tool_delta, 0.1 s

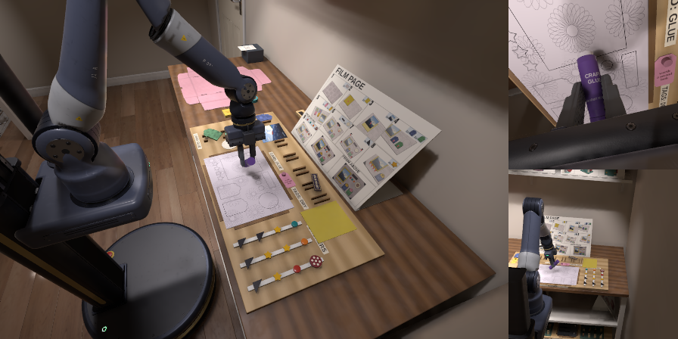R -14 509 532, 8 97 -21, 93 0 36, 23. Base. Camera 594, 1 72 70, 100 -1 0

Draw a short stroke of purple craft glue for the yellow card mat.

R526484493501464500478 B500500500
